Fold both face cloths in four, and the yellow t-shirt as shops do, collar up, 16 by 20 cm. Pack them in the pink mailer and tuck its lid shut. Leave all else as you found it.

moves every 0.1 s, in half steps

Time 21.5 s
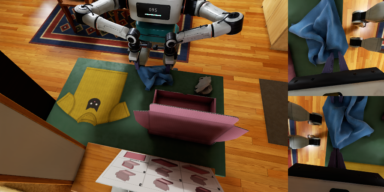C561 R476720425501600500479500402002e408641455 L525726421500600500504500600018e598639424

L500506500500500500494
hold
L501504502501500502497
hold
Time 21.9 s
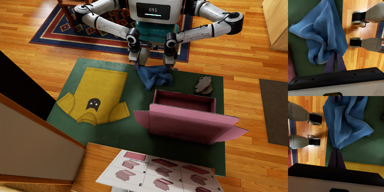C561 R476720425501600500479500402002e408641455 L525726421500600500504500600010e598639424

hold
L502506499500500500497
hold
hold
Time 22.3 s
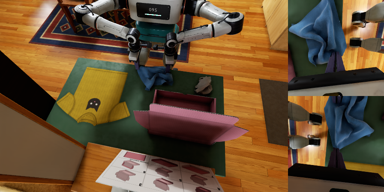C561 R476720425501600500479500402002e408641455 L525726421499600500504500600005e599640424

L500504500500500500494
hold
hold
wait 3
L500504497
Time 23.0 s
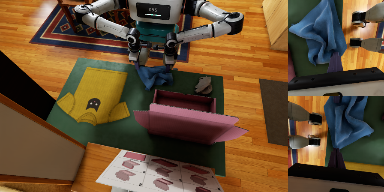C561 R476720425501600500479500402002e408641455 L525726421499600500504500600000e599639424

L500504490
L499504480
L499502476
L497502477
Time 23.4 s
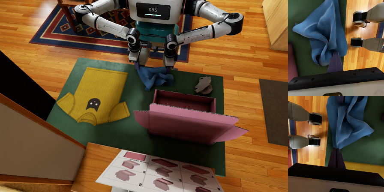C561 R476720425501600500479500402002e408641455 L525726417499600500504500600000e598640424

L497502477
L498502478
L499502486
hold
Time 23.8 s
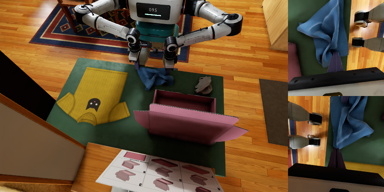C561 R476720425501600500479500402002e408641455 L525726414499600500504500600000e597641424

hold
hold
hold
L500486500
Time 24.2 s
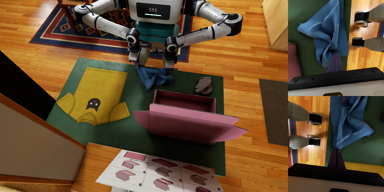C561 R476720425501600500479500402002e408641455 L525726414499600500504500600000e597641424

L500472500500500497500
L497464500
L497464500
L500478500
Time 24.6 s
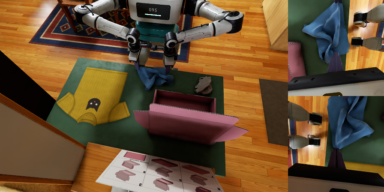C561 R476720425501600500479500402002e408641455 L524718414500600500505500600000e597638424

hold
hold
hold
R498498491500496500500 L498500501500494500510
R497496480500492500500 L497498502500490500513
